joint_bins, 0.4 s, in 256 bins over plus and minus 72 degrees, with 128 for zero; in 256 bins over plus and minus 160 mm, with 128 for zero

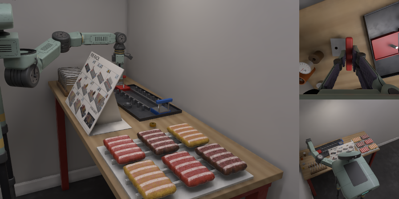R joints -58 108 102 57 69 90 17, 793 329 49, 0 0 -100, -23 -97 0, 15. Torso joints 611. Base. Camera 220 -1286 505, 42 84 -34, 90 -43 5

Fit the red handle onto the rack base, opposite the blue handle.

128 129 123 128 130 133 169 0 128 128 128 128
